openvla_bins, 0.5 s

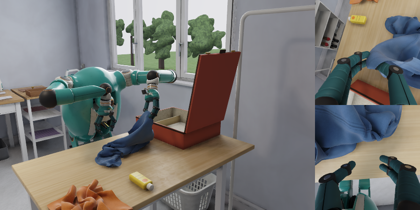R -295 143 1493, -3 98 21, -75 12 -65, 56, tips 0 -37 146, 12 36 147, -12 36 147. L -35 59 1408, -5 95 -32, -78 17 61, 0, tips 0 11 145, 12 -2 145, -12 -2 146. Base. Camera 624, -1 -97 -25

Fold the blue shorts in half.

155 119 161 128 128 128 121 128 128 128 128 128 128 128 128 128 139 135 103 125 137 117 0 128 128 128 128 128 128 128 128 128 128 128 128
